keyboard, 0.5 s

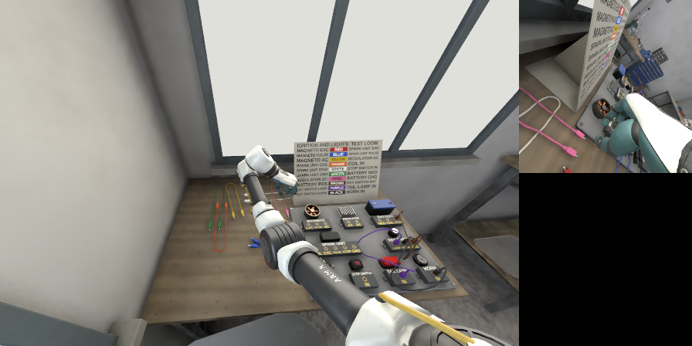R 118 547 505, 9 98 -18, 99 -7 12, 9, tips 15 30 125, 15 64 125, 7 44 74, -10 40 66, -21 39 60. Base. Camera 664, 0 64 77, 100 0 0

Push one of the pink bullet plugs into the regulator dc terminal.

> a15 f37 s4 e1 j2 z3 thumb 0 -1 1 index 0 2 0
